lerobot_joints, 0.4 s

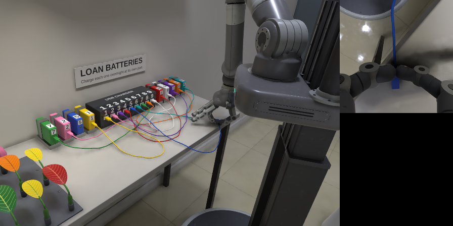R joints 63 53 -7 136 132 15 145, 184 -293 5, 7 1 -100, 99 14 7, 0, tips 0 -13 158, 30 125 157, 0 8 161, -30 122 159. Torso joints 868. Base. Camera 223 848 608, 16 -88 -46, -97 -22 8
{"j1.pos": 63.2, "j2.pos": 53.1, "j3.pos": -6.6, "j4.pos": 135.6, "j5.pos": 131.9, "j6.pos": 15.4, "j7.pos": 144.6, "grip.pos": 0, "thumb_x.pos": 0.0, "thumb_y.pos": -12.8, "thumb_z.pos": 158.0, "index_x.pos": 30.3, "index_y.pos": 124.9, "index_z.pos": 156.8, "middle_x.pos": 0.0, "middle_y.pos": 8.4, "middle_z.pos": 160.6, "ring_x.pos": -30.3, "ring_y.pos": 122.2, "ring_z.pos": 159.3, "t1.pos": 867.8, "forward.pos": 0.0, "left.pos": 0.0, "turn_left.pos": 0.0}

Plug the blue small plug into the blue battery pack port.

{"j1.pos": 67.4, "j2.pos": 46.1, "j3.pos": -2.8, "j4.pos": 138.6, "j5.pos": 130.2, "j6.pos": 9.4, "j7.pos": 147.6, "grip.pos": 0, "thumb_x.pos": 0.0, "thumb_y.pos": -9.7, "thumb_z.pos": 156.1, "index_x.pos": 30.3, "index_y.pos": 121.7, "index_z.pos": 160.0, "middle_x.pos": 0.0, "middle_y.pos": 0.4, "middle_z.pos": 156.6, "ring_x.pos": -30.3, "ring_y.pos": 121.0, "ring_z.pos": 159.5, "t1.pos": 867.8, "forward.pos": 0.0, "left.pos": 0.0, "turn_left.pos": 0.0}
